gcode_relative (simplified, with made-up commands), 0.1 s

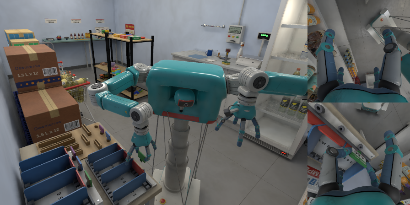R 463 -112 930, 0 1 -100, 56 83 1, 45, tips 0 -29 122, 75 0 122, 0 29 123, -75 0 122. L 389 251 1091, 0 0 -100, 0 -100 0, 126, tips 0 73 123, 73 0 123, 0 -73 123, -73 0 123. Base. Camera 1020 93 1485, -86 -24 -45, -29 96 3

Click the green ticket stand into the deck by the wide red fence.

T1 G91 G1 X1.7 Y2.5 Z-8.2 A0.0 B0.0 C0.0 S30.2
